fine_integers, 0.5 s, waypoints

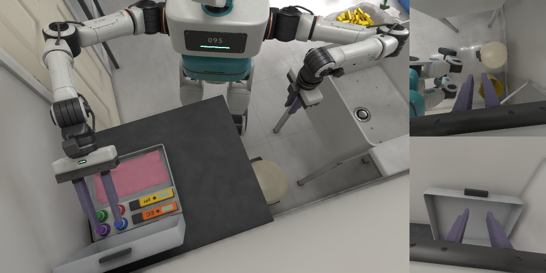R 735 -216 289, 81 30 -50, 35 -94 -1, 42. L 298 284 94, 0 0 -100, 92 39 0, 20. Base. Camera 751 29 921, -36 -5 -93, -8 100 -2
73518,-21628,28890,-25371,-4504,-14542,4248,29766,28370,9396,-17299,-26185,11,2019,0,0,0

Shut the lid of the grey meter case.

76505,-19501,32188,-24379,-4874,-15505,4248,29791,28382,9385,-17300,-26186,17,2019,-1,1,-2
